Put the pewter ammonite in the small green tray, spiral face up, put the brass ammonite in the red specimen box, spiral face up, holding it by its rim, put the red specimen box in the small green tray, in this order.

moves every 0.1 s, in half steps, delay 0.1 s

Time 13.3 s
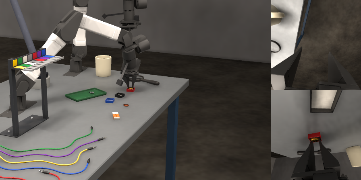C517 R497643737510586550402499520017 L483609842500600501524499597075

R502504500
hold
R500502500
hold
hold
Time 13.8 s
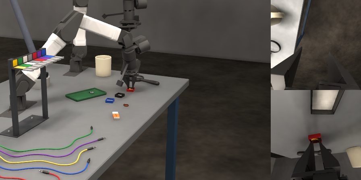C517 R497644737510586550402499520017 L483609842500600501524499597075

R502502500500500500510
R502500500500500500503
hold
R500488500
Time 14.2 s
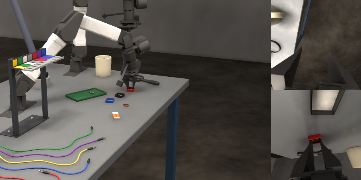C517 R497644737510586550402499520021 L483609842500600501524499597075

R500480500
R500480500
hold
hold
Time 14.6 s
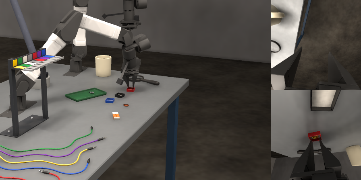C517 R497641737510586550402499520020 L483609842500600501524499597075

hold
R500498500500500498524
hold
hold
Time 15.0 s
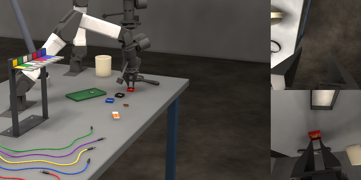C517 R497641737510586550402500520042 L483609842500600501524499597075

R500498498
R500498498
R500506500500498500500
R502514500
R500518502
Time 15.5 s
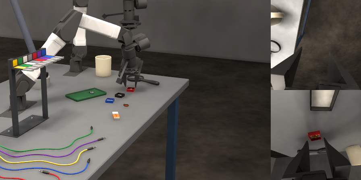C517 R497642737510586550402500520044 L483609842500600501524499597075

R500518502
hold
R500506500
hold
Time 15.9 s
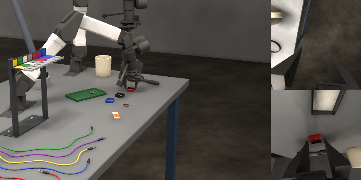C517 R497644737510586550402500519044 L483609842500600501524499597075

hold
R500502500500500500485
hold
hold
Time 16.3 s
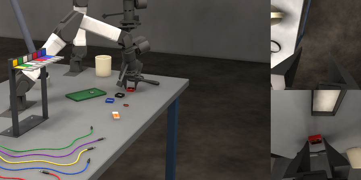C517 R497644737510586550402500519031 L483609842500600501524499597075

R500500500502498500496
hold
R500500500500500500500
hold
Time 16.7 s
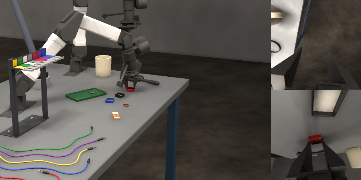C517 R497644737509586550402500519031 L483609842500600501524499597075

R502488500
R498474498
R487458491
R468448483
R438448469
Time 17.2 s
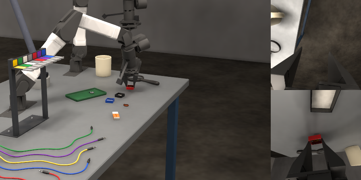C517 R496640737509586550402500519031 L483609842500600501524499597075

R411458456
R393472448
R389484444
R385494442
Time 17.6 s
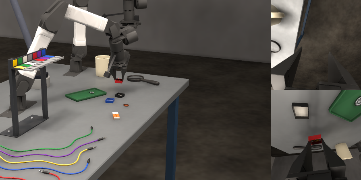C517 R479632728510586550402500519031 L483609842500600501524499597075

R385502442
R387508442500502502500
R391514444
R402522451
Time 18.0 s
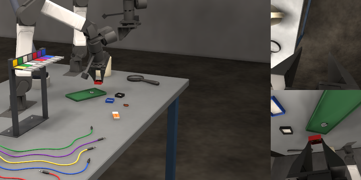C517 R460632719509586550402500519031 L483609842500600501524499597075

R417528459
R445530472
R466528482
R485518492
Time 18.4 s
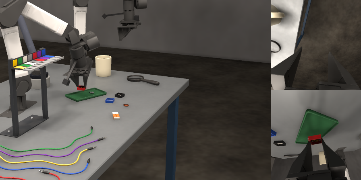C517 R444637710509586550402499520031 L483609842500600501524499597075

R494508497
hold
hold
R500508500
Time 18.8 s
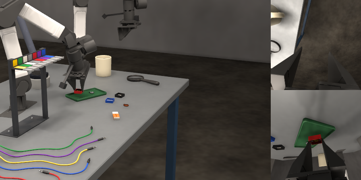C517 R442639710509586550402499520031 L483609842500600501524499597075

R500518500
R498526500
R498524500
R500516500
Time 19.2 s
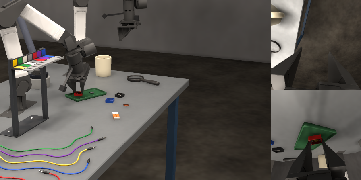C517 R442643709509586550402499520031 L483609842500600501524499597075

hold
hold
hold
R500500502500500500513
hold
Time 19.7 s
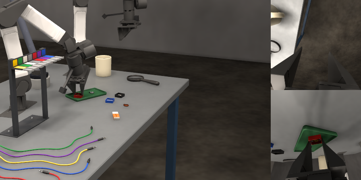C517 R442644709509586550402499520038 L483609842500600501524499597075

hold
hold
R502492502
R502476502
R499458494492500503500
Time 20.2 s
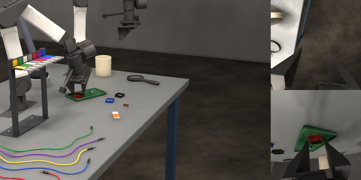C517 R442643709509586550402499520044 L483609842500600501524499597075

R496438480476500505500
R490436465460500506500
R487444453449500510500
R486458447445500510500
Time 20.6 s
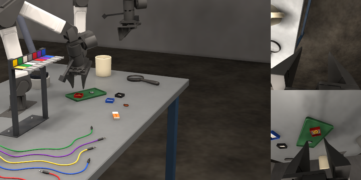C517 R442634706507592538402500520044 L483609842500600501524499597075

R488468447449500510500
R489478453460500506500
R490484461474500505500
R493490473484500504500
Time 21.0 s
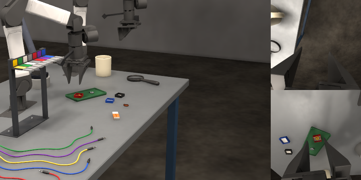C517 R439627697501600507402500520044 L483609842500600501524499597075

R494496487
R499498494498500500500
R500500500
R500500500
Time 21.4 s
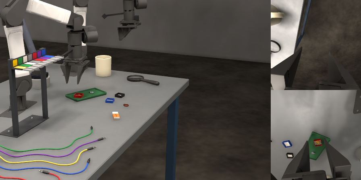C517 R438626693500600500402500520044 L483609842500600501524499597075

hold
hold
hold
hold
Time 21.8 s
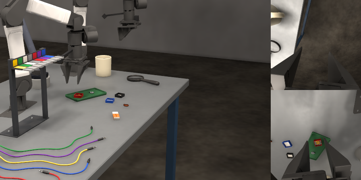C517 R438626693500600500402500520044 L483609842500600501524499597075

hold
hold
hold
hold
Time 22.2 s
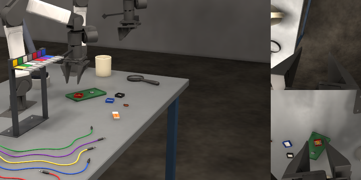C517 R438626693500600500402500520044 L483609842500600501524499597075

done
